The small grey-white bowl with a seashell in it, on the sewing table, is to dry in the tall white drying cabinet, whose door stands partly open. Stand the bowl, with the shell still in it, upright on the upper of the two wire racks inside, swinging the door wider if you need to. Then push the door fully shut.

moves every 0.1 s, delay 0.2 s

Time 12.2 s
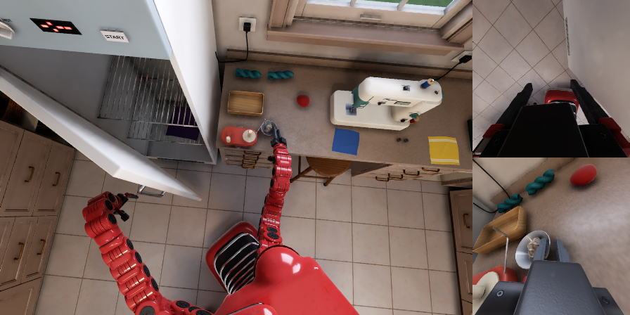C577 R564806363502551586582548469019e554795261 L378787261500600500565500576080e401719218

hold
hold
hold
R505495497
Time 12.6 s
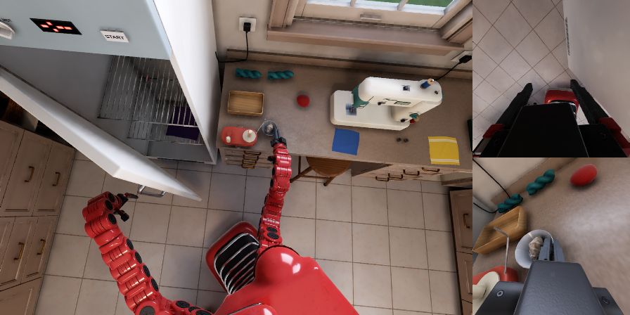C577 R564806363502551586582549469005e554795261 L378787261500600500565500576080e401719218

R511488495
R520476491
R527462489500501500500
R530450489
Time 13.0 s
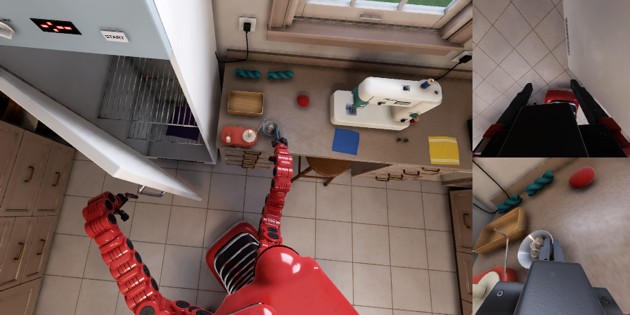C577 R566803361502552586582548469005e556794261 L378788262500600500565500576080e401719218

R526441492500499500500
R516435498501497500500
R500436505500495500500
R481442509500493501500
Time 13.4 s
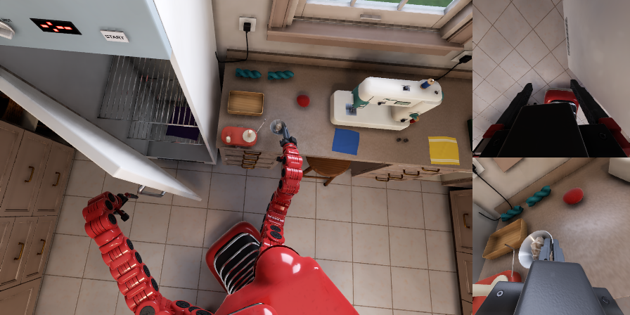C577 R575787359502551586582548469005e564785265 L378787261500600500565500576080e401719218

R463449512500491500500
R448461511500490500500
R438470508501488500500
R432481503501487501500
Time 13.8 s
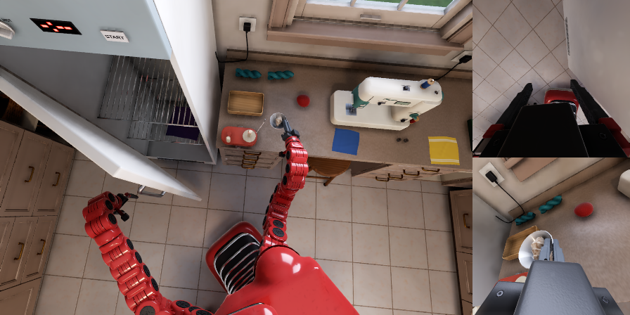C577 R566771362494552585584548476005e563773274 L378787262500600500565500576080e401719218

R429488498501487501500
R428494493500487500500
R428499489500487500500
R429503485500486500500
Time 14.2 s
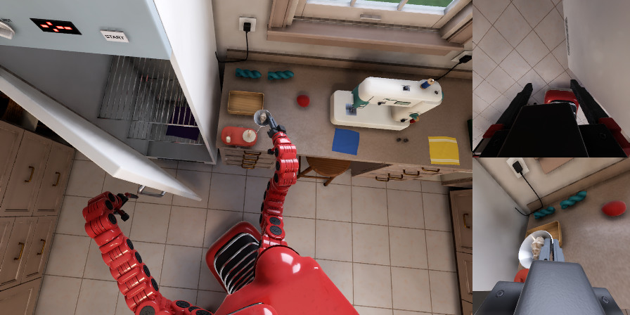C577 R544766363482551584587549488005e552771277 L378787262500600500565500576080e401719218

R430506481500485500500
R432508477500485500500
R433510473500485501500
R434510470500485501500
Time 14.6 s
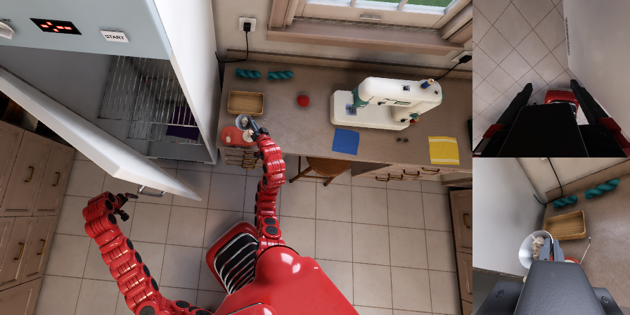C577 R521768358470551580588548502005e541773276 L378787261500600500565500576080e401719218

R436510467500484501500
R437511465500484500500
R438512464500485500500
R439512464500486500500e475513482
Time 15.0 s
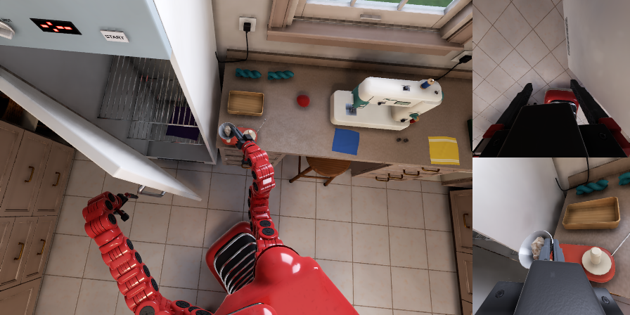C577 R500772349457551574586549516005e532777271 L378787261500600500565500576080e401719218

R439512464500487500500e474512482
R438511466500489500500e473511483
R437511469500492501500
R435509477500496501500
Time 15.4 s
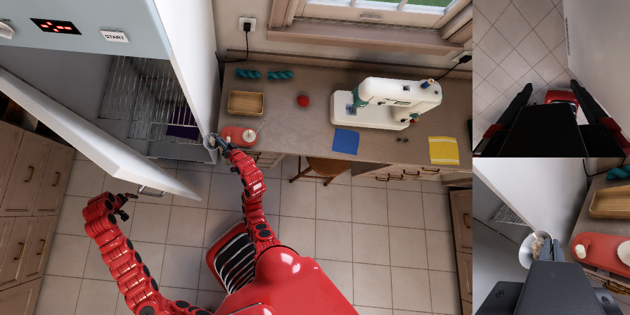C577 R480776338447552567583548529005e523781265 L378787261500600500565500576080e401719218

R435507486500501501500
R436503500500507500500
R438500514500514500500
R445497528500520500500
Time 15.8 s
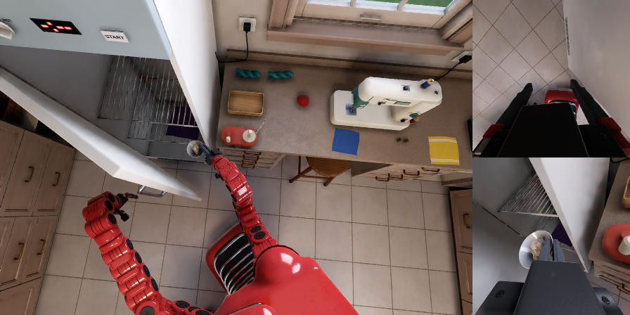C577 R459779333446552566582549529005e510782261 L378787261500600500565500576080e401719218

R452492539501523501500
R462490548502524501500
R470488554502523501500
R479490557502521500500
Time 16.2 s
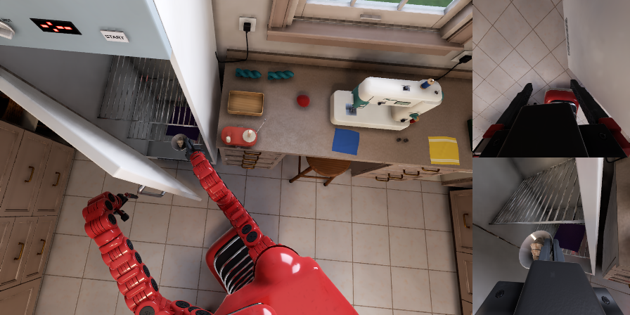C577 R442779345462553576587549509005e491776264 L377788261500600500565500576080e401719218

R487491559502518500500
R494493559501514501500
R502494557501510501500
R507495551
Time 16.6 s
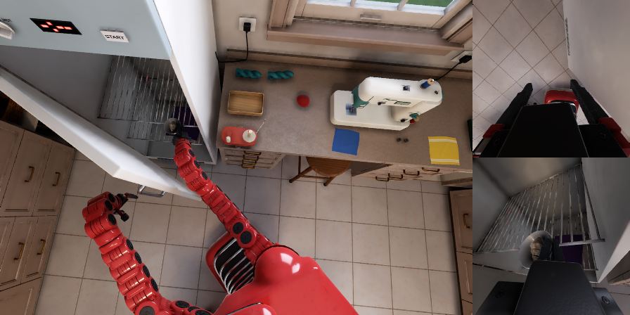C577 R435777364480552583587548491005e477763272 L377788261500600500565500576080e401719217

R509497540
R509498528
R508499516
hold
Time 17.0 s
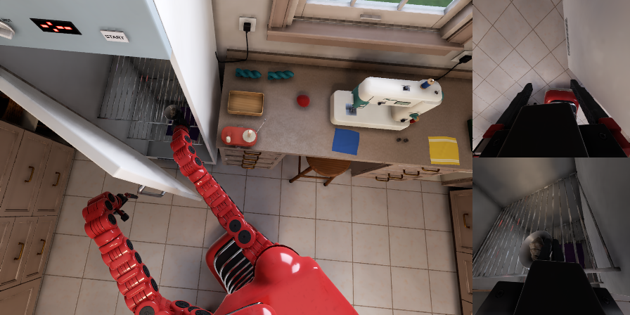C577 R437777379484551584587548487005e475753280 L377788261500600500565500576080e401719217

hold
hold
hold
hold
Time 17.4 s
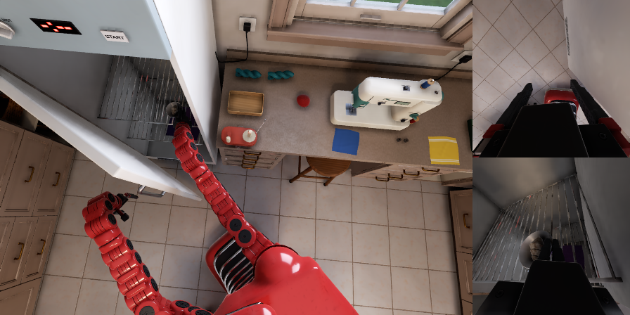C577 R438777381483551584586549487005e476752281 L377788261500600500565500576080e401719217

hold
hold
R501497500
hold
R501497500
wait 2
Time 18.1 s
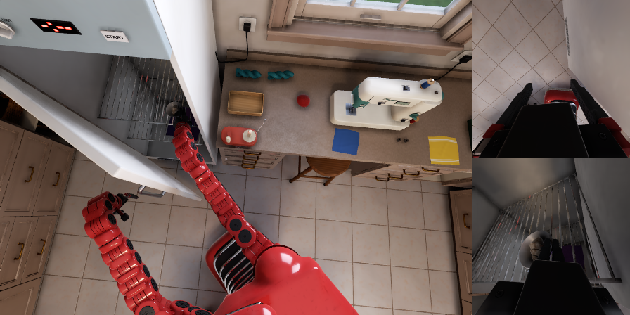C577 R438777381484551584586549487005e476752282 L377788261500600500565500576080e401719218

hold
R500501500
R500503500
R499505499
R499505499
R499505499
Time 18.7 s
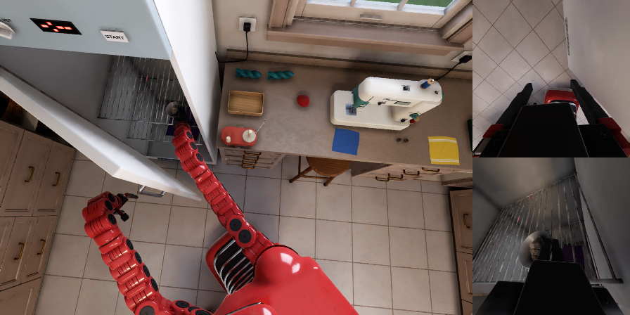C577 R438778381484551584586549487005e476752282 L377788261500600500565500576080e401719218

R500505500
R500505500
R501506499
R501505499
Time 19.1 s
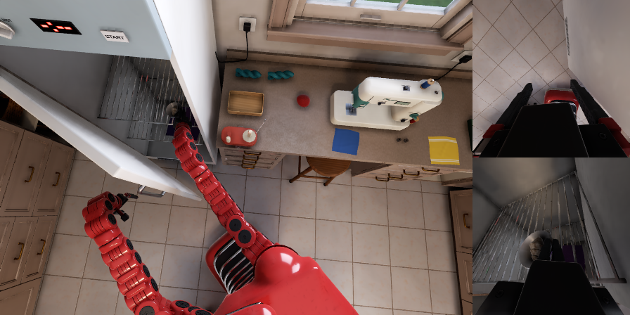C577 R437780381484551584586549487005e476753281 L377788261500600500565500576080e401719218

R501504499
R501503499
R501503499
R501503499
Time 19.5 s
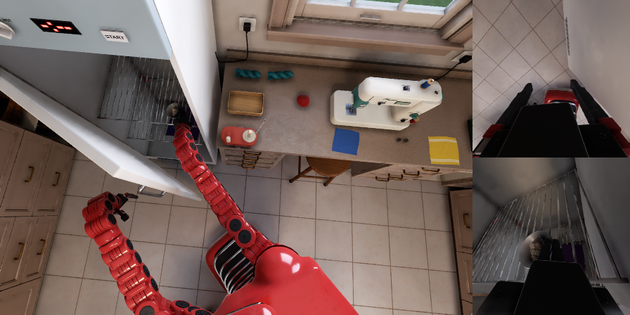C577 R437782381484551584586549487005e476753281 L377788261500600500565500576080e401719218

R501503499
R501504499
R501498499
hold
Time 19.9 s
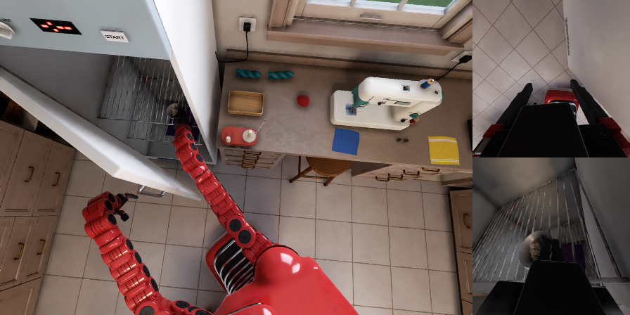C577 R437783381483551584586549487005e476754281 L378787261500600500565500576080e401719218

hold
hold
hold
hold
R501499499500500500512
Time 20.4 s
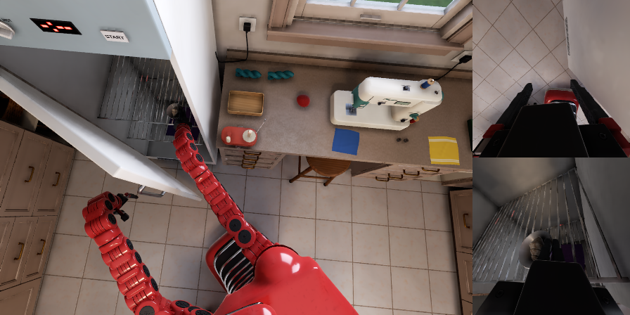C577 R437782381484551584586549487005e476754281 L377788261500600500565500576080e401719218

hold
hold
hold
R503497499
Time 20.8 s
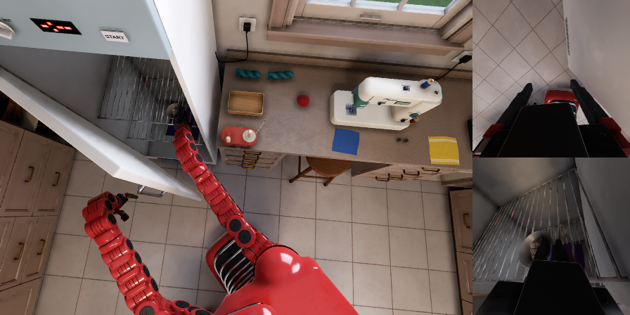C577 R437783381484551584586549487017e476754281 L377787261500600500565500576080e401719218

R506490497
R509482493
R508475487
R506470482
R501472478
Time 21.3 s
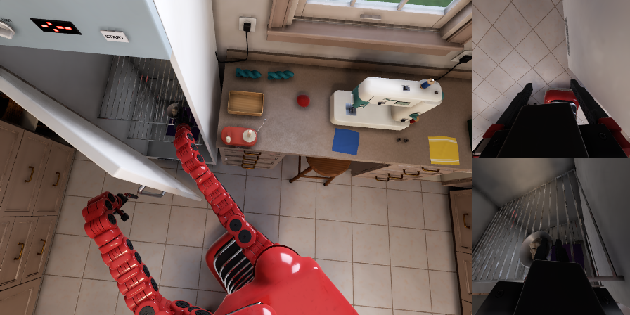C577 R439779380483551584586549487017e477755280 L377788261500600500565500576080e401719218

R498473477
R496478481
R497486486
R498491492
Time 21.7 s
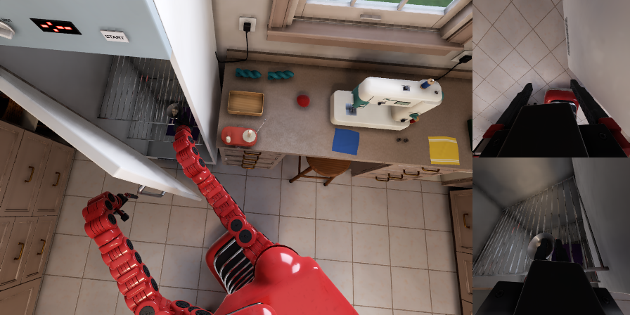C577 R439771373483551584586549487017e477755277 L377787261500600500565500576080e401719218

hold
hold
hold
hold
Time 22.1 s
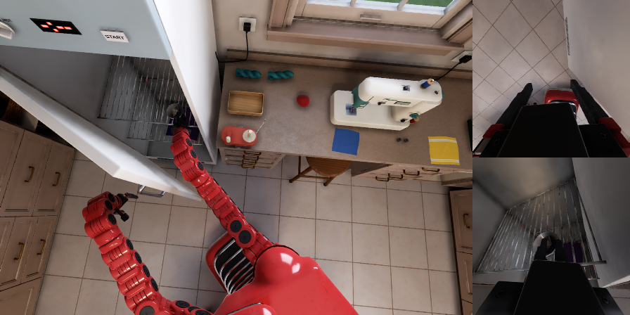C577 R439768371483551584586549487017e476755276 L377788261500600500565500576080e401719218

hold
hold
R500500499
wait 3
R501499498
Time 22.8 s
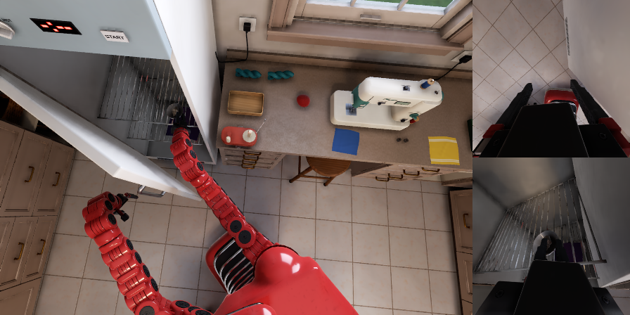C577 R438769370484551584586549487017e476755276 L377788261500600500565500576080e401719218

R504501490
R507505480499499500500
R512512466
R516516456499498500500
R521525448
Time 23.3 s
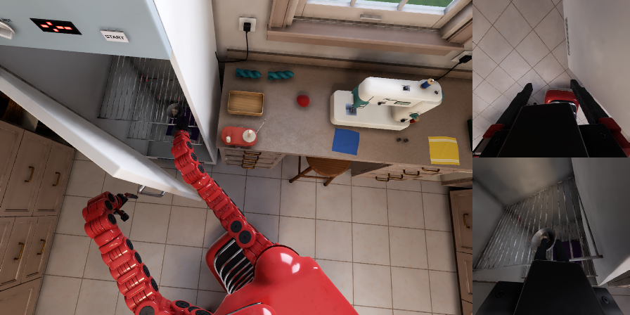C577 R440770365483552584587549488017e478759273 L377788261500600500565500576080e401719218

R523529444499498499500
R524535443
R525538444498499499500
R525541445498499499500
